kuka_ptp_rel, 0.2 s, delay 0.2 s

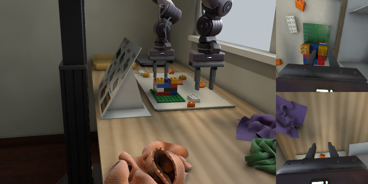R joints 59 73 -94 107 -60 -18 31, 355 -348 136, 0 0 -100, -100 3 0, 40. L joints 62 6 -109 95 -70 -30 87, 277 -34 104, 0 0 -100, -100 3 0, 40. Torso joints 868. Base. Camera -33 -1217 394, 16 94 -29, 99 -17 1

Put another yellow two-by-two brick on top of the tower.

R: PTP_REL {A1 -0.03, A2 0.01, A3 -0.02, A4 -0.05, A5 0.08, A6 0.02, A7 -0.07}
L: PTP_REL {A1 1.83, A2 6.49, A3 -0.22, A4 1.38, A5 2.34, A6 1.54, A7 -1.89}
L: GRIP(43.3)
